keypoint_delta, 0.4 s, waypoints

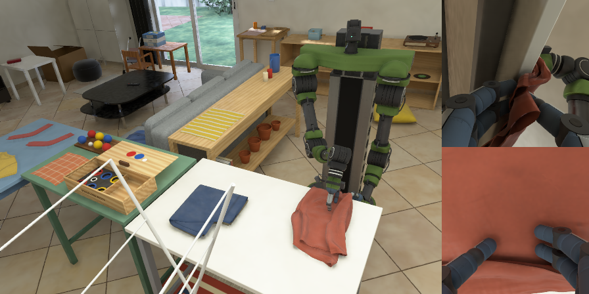R 405 1047 1150, 0 100 0, 51 0 86, 42, tips 0 -30 146, 12 29 146, -12 29 147. L 503 1104 1229, -64 -59 -49, 47 -81 36, 0, tips 0 9 145, 12 -7 147, -12 -6 147. Base. Camera 1852, -5 52 85, 100 9 0

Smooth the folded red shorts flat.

R499504499500500494504500502t500500500i500500500m500500500 L500499500499500501499501501t500470481i500524487m500524486 B500500500
